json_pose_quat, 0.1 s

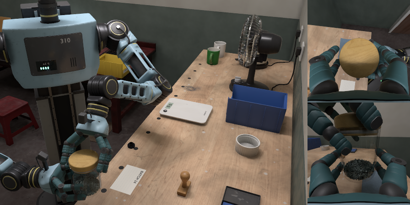R 549 -2 927, 54 83 11, 84 -54 1, 71, tips 19 -43 130, 19 43 131, -19 44 131, -19 -43 131. L 550 1 986, 53 -42 -74, -62 -79 0, 88, tips 19 52 131, 19 -52 131, -19 -52 131, -19 52 131. Camera 1196 -66 1527, -81 33 -49, 38 93 1
{"right": {"position": [0.549, -0.002, 0.927], "rotation": [0.351, -0.585, -0.323, -0.656], "gripper": 0.071, "thumb": [0.019, -0.043, 0.130], "index": [0.019, 0.043, 0.131], "middle": [-0.019, 0.044, 0.131], "ring": [-0.019, -0.043, 0.131]}, "left": {"position": [0.550, 0.001, 0.986], "rotation": [0.120, 0.881, -0.303, 0.343], "gripper": 0.088, "thumb": [0.019, 0.052, 0.131], "index": [0.019, -0.052, 0.131], "middle": [-0.019, -0.052, 0.131], "ring": [-0.019, 0.052, 0.131]}}

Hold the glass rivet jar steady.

{"right": {"position": [0.554, -0.006, 0.929], "rotation": [0.319, -0.572, -0.358, -0.666], "gripper": 0.056, "thumb": [0.019, -0.004, 0.120], "index": [0.019, -0.014, 0.108], "middle": [-0.019, -0.014, 0.108], "ring": [-0.019, 0.013, 0.109]}, "left": {"position": [0.548, 0.001, 0.988], "rotation": [0.120, 0.880, -0.303, 0.346], "middle": [-0.019, -0.053, 0.131]}}
